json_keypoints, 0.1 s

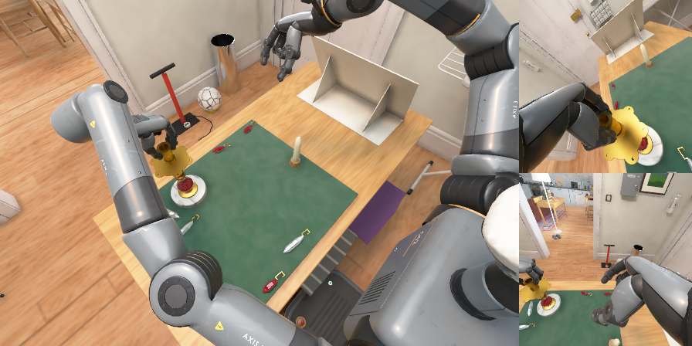R 574 -136 420, 12 47 -88, 93 -37 -8, 33, tips 17 13 123, 27 80 125, 6 44 75, -13 40 67. L 712 139 255, 1 -1 -100, -22 98 -1, 23, tips 16 -22 123, 25 -63 125, 6 -61 125, -13 -42 57. Camera 240 243 762, 39 -37 -84, -72 -70 -3
{"right": {"points": [560.4, -192.2, 525.1, 549.8, -126.1, 422.1, 598.8, -145.7, 418.1], "thumb": [16.8, 12.6, 123.2], "index": [26.6, 80.2, 125.2], "middle": [5.6, 43.8, 74.6], "ring": [-13.1, 40.2, 66.5]}, "left": {"points": [711.4, 139.9, 375.3, 707.5, 159.9, 255.1, 716.9, 117.8, 255.6], "thumb": [16.4, -22.3, 123.4], "index": [24.9, -62.8, 125.0], "middle": [5.6, -61.1, 124.9], "ring": [-13.5, -42.1, 56.7]}}

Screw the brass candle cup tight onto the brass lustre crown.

{"right": {"points": [559.6, -190.6, 525.8, 548.9, -124.5, 422.7, 597.9, -144.0, 418.7], "thumb": [16.8, 12.3, 123.3], "index": [26.3, 80.4, 125.2], "middle": [5.6, 43.9, 74.3], "ring": [-13.3, 40.2, 66.1]}, "left": {"points": [710.4, 140.8, 374.4, 707.6, 154.3, 254.4, 713.0, 126.3, 254.5], "thumb": [17.7, -36.0, 120.2], "index": [23.9, -52.8, 121.9], "middle": [5.6, -53.2, 121.8], "ring": [-13.3, -41.4, 56.9]}}
